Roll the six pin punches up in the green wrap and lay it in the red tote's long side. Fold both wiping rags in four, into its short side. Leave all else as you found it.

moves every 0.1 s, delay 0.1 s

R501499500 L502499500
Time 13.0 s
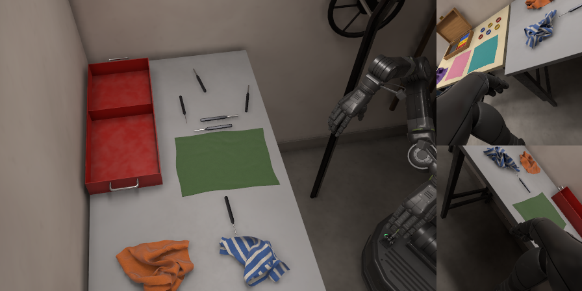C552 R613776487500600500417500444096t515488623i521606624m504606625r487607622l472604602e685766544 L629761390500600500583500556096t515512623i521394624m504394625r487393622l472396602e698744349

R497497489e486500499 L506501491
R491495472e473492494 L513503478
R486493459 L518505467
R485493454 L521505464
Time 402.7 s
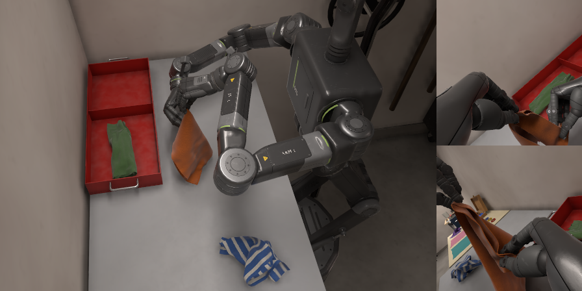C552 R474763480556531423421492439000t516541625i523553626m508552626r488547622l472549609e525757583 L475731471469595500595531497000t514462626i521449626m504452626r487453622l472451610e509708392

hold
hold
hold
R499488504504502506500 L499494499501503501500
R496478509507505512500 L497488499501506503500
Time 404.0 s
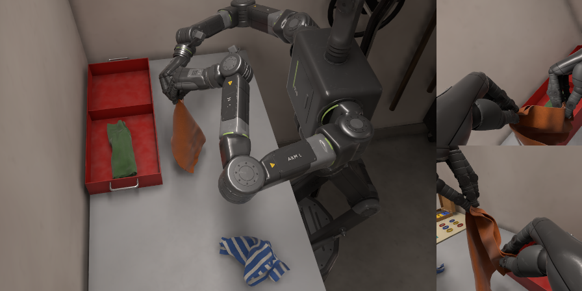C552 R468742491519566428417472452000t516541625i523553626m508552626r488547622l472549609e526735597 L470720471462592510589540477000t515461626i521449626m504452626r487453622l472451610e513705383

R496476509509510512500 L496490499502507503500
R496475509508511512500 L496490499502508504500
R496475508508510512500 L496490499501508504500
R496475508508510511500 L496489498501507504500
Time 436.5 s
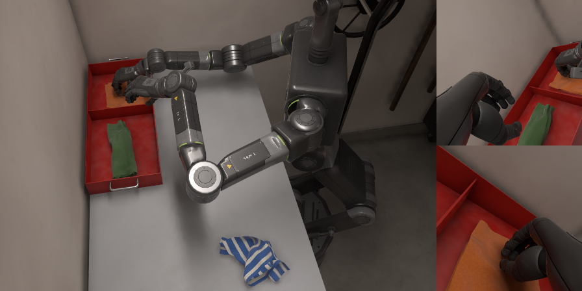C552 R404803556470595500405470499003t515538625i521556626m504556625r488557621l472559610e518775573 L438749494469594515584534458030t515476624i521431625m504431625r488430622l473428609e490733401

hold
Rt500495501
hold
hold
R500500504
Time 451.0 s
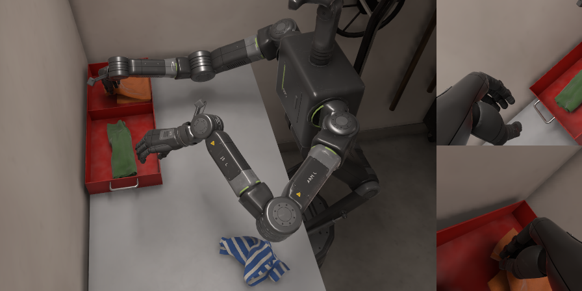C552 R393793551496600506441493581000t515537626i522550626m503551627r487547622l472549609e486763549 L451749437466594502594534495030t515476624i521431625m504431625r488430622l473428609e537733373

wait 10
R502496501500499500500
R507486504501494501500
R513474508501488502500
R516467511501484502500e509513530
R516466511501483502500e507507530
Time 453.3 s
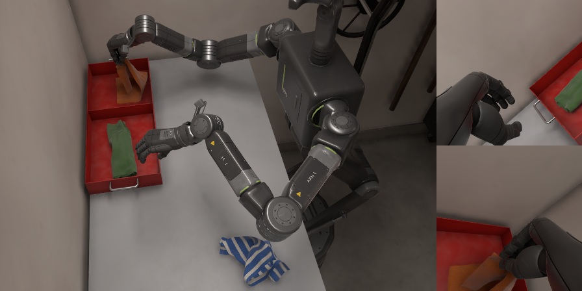C552 R408761559485599505407484534000t515537626i522550626m503551627r487547622l472549609e493767574 L451749437466594502594534495030t515476624i521431625m504431625r488430622l473428609e537733373

R513471501500482503500
R513471501500483503500
R513471500500482503500
R513470501500482503500
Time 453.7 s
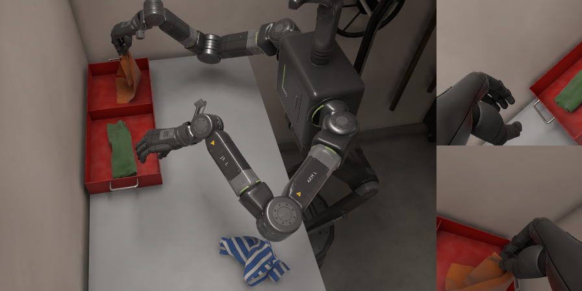C552 R413750559480598501403480510000t515537626i522550626m503551627r487547622l472549609e494764579 L451749437466594501594534495030t515476624i521431625m504431625r488430622l473428609e537733373

R513470500499482503500
R514471500499483503500
R514471500500482503500
R513471501500482503500
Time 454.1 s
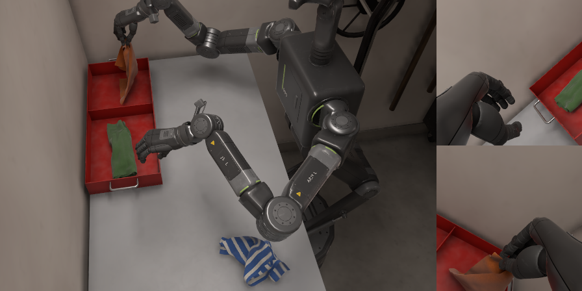C552 R418738559476597495404476486000t515537626i522550626m502551627r487547622l472549609e493760583 L451749437466594501594534495030t515476624i521431625m504431625r488430622l473428609e537733373

R512470501500482503500
R512472501500484502500
R509482500500490501500
hold
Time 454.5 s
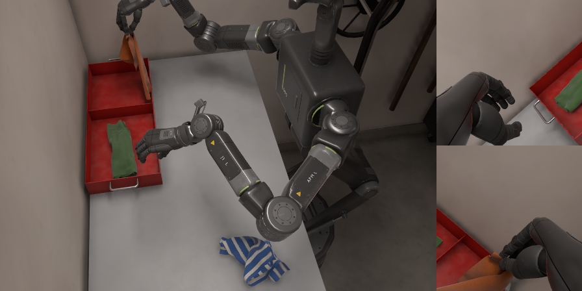C552 R422728559474596490411473464000t515537626i522550626m502551627r487547622l472549609e492754584 L451749437466594501594534495030t515476624i521431625m504431625r488430622l473428609e537733373

R502498499500499500500
hold
hold
R501499500
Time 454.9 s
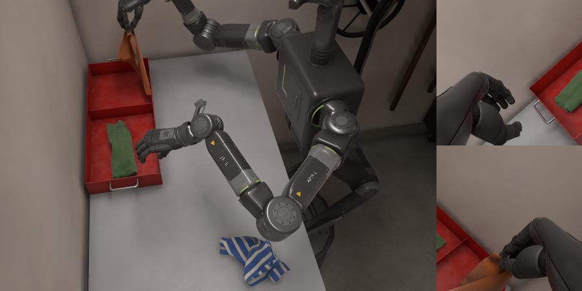C552 R422727559475596490412473462000t515538626i522550626m502551627r487547622l472549609e492754584 L451749437466594501594534495030t515476624i521431625m504431625r488430622l473428609e537733373

hold
hold
R501499498
R500499496 B500500498
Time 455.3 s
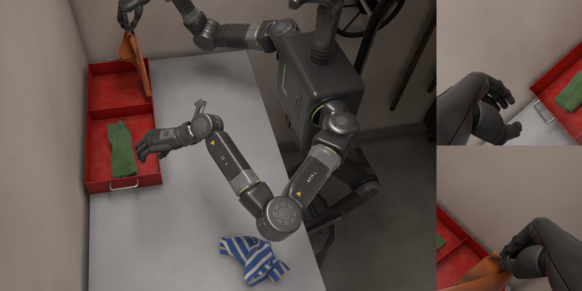C552 R422727559475596490412473462000t515538626i522550626m502551627r487547622l472549609e492754584 L451749437466594501594534495030t515476624i521431625m504431625r488430622l473428609e537733373

R499499494500499500500 B500500495
R498498492500498500500 B500500493
R498498490500498500500 B500500491
R497498487500498500500 B500500489
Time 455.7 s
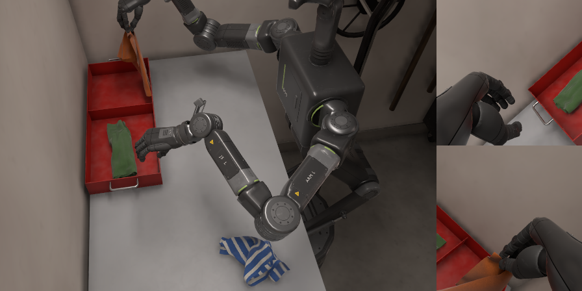C552 R422727559475596489412473462000t515538626i522550626m502551627r487547622l472549609e492753584 L451749439466594502594534494030t515476624i521431625m504431625r488430622l473428609e535733374

R496499485500497501500 B500501487
R495499482500496501500 B500501485
R494498481500496500500 B500500484
R493498479500496500500 B500500482
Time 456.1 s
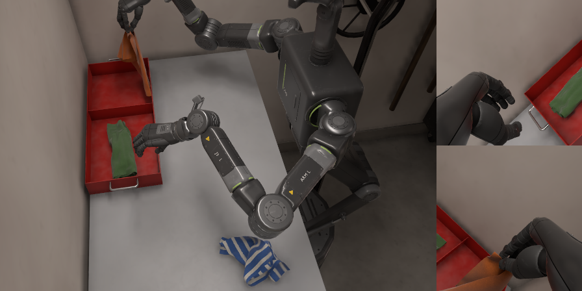C552 R422727559474596490412472462000t515538626i522550626m502551627r487547622l472549609e494753584 L448749444466594503593534490030t515476624i521431625m504431625r488430622l473428609e530733376

R493499478499496500500 B500500481
R493499477499496500500 B500501479
R492498474500496501500 B501501478
R492498473500496501500 B501501477
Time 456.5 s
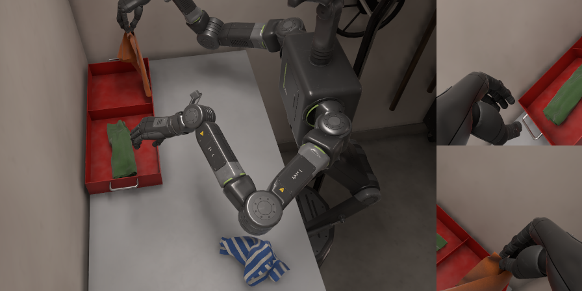C552 R422727559475596489412472462000t515538626i522550626m502551627r487547622l472549609e496751584 L446749451466594505593534485030t515476624i521431625m504431625r488430622l473428609e522733379

R491499472500495500500 B500500477
R491498473500495500500 B500500476
R492498473500495501500 B500501475
R491499472500495501500 B500501474
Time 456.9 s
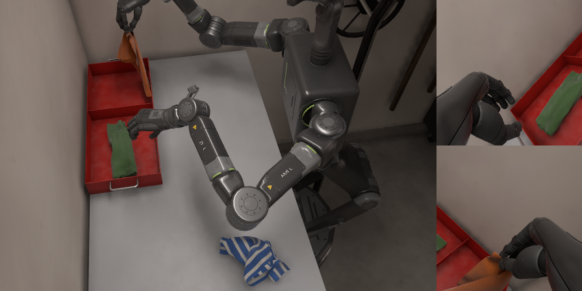C552 R422727558475596489412473462000t515538626i522550626m502551627r487547622l472549609e499749583 L443749460467594508592534479030t515476624i521431625m504431625r488430622l473428609e514733383

R491499471500494500500 B500500475
R491498471500494500500 B500500475
R491499473500495500500 B500501476
R491499474500496501500 B500501476
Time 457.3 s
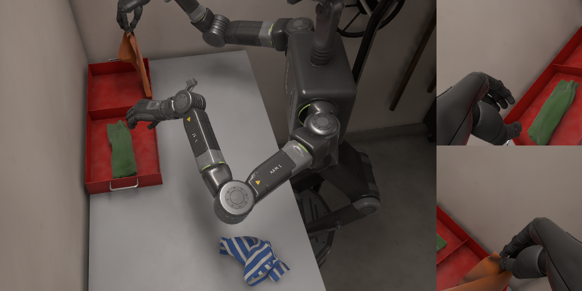C552 R422727558475596489412473462000t515538626i522550626m502551627r487547622l472549609e502747582 L441749470467594510590534472030t515476624i521431625m504431625r488430622l473428609e507733387

R492499473500495501500 B500501477
R493498474500495500500 B500500478
R493498477500496500500 B501500479
R493498478500496501500 B501500480
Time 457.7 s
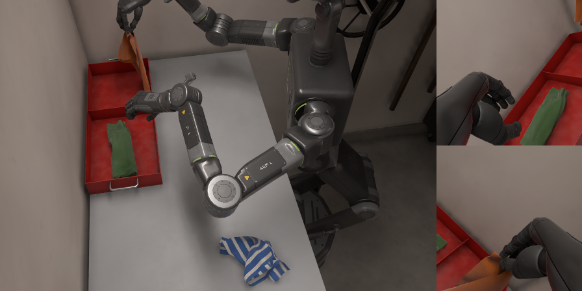C552 R422727558475596489412473462000t515538626i522550626m502551627r487547622l472549609e504745581 L440749479468594512588534466030t515476624i521431625m504431625r488430622l473428609e500733392

R493500480500496500500 B500501481
R494499481500496500500 B500501483
R496498483500497501500 B500500485
R496498485500498501500 B500500487
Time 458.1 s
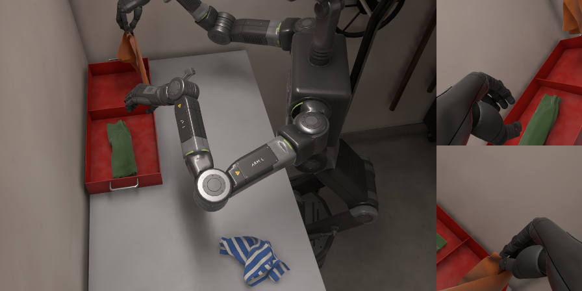C552 R422727558475596489412473462000t515538626i522550626m502551627r487547622l472549609e507744581 L439749486469594514586534462030t515476624i521431625m504431625r488430622l473428609e495733396

R496499488499498500500 B500500489
R497499490499498500500 B500501490
R498499492500498500500 B500500493
R499499495 B500500495
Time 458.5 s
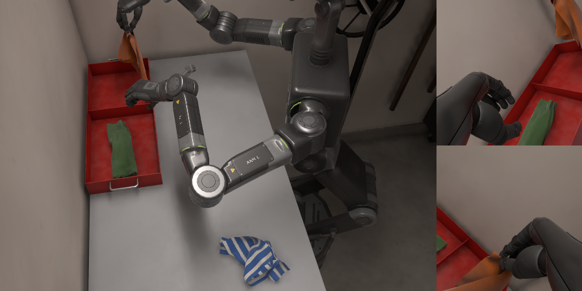C552 R422727558475596489412472462000t515538626i522550626m502551627r487547622l472549609e508743580 L439749490469594515584534459030t515476624i521431625m504431625r488430622l473428609e492733398

R501498497
hold
hold
hold
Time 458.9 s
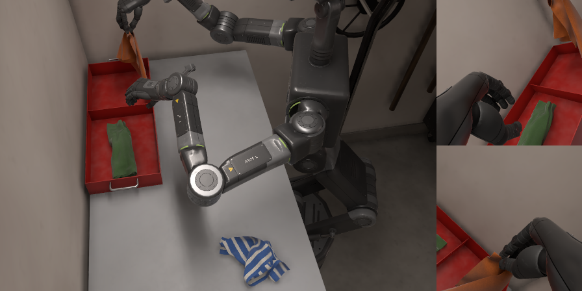C552 R422727558475596489412472462000t515538626i522550626m502551627r487547622l472549609e508742580 L439749491469594515584534458030t515476624i521431625m504431625r488430622l473428609e491733398

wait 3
L499501504506499498500t500503500i500497500m500497500r500497500l500497500
L496503508513499495500
L494505510516499494500
L493505510517499494500
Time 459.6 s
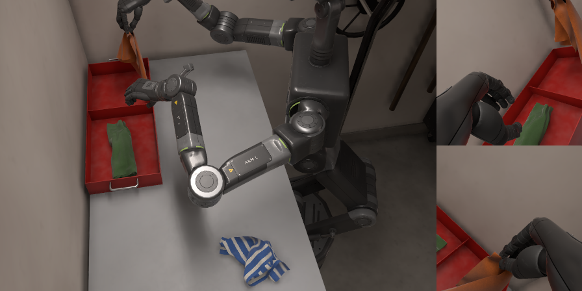C552 R422727558475596489412472462000t515538626i522550626m502551627r487547622l472549609e508743580 L438750493473593525586535463035t515478624i521428625m504428625r488428622l472426609e492736398

L494505511517498494500
L495504511517498494500
L495505511516498494500
L494505511516498494500
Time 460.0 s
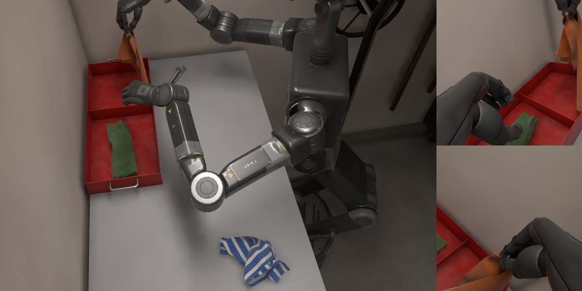C552 R422727558475596489412472462000t515538626i522550626m502551627r487547622l472549609e508743580 L435752499481587545590534473036t515479624i521428625m504428625r488427622l472425609e493743399

L494506511517499495500
L495505511517499495500e503516502
L495506510517498494500e503515503
L495505511517498494500
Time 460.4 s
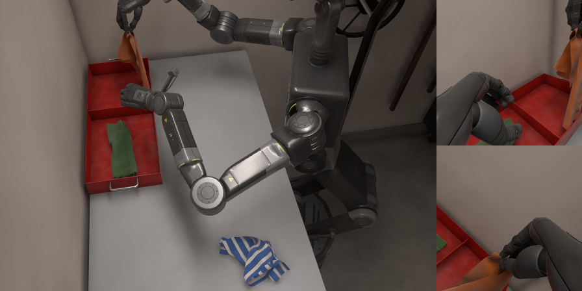C552 R422727558475596489412472462000t515538626i522550626m502551627r487547622l472549609e508742580 L433754504487576564593531482036t515479624i521428625m504428625r488427622l472425609e494749399

L494506511516498494500
L495507512516499494500
L495506511516498494500
L495506511517498494500
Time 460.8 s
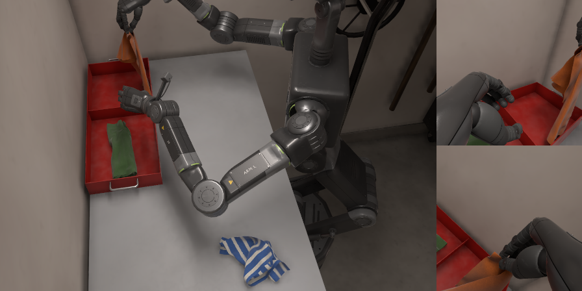C552 R422727558475596489412472462000t515538626i522550626m502551627r487547622l472549609e508742580 L430757509492561579596525491036t515479624i521428625m504428625r488427622l472425609e495757402

L495506511517498495500
L495507511516498495500
L495507512516499494500
L495505511515499494500
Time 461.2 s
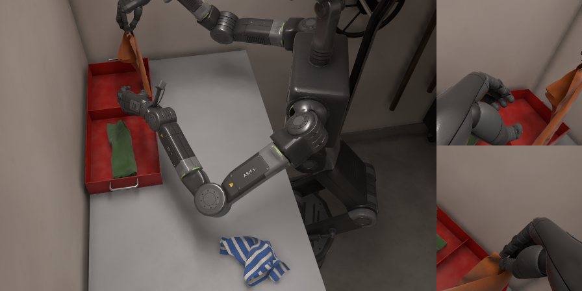C552 R422727558475596489412472462000t515538626i522550626m502551627r487547622l472549609e508742580 L428759514494542591598518498036t515479624i521428625m504428625r488427622l472425609e497766407

L497504507510499496500
L500501503
hold
hold
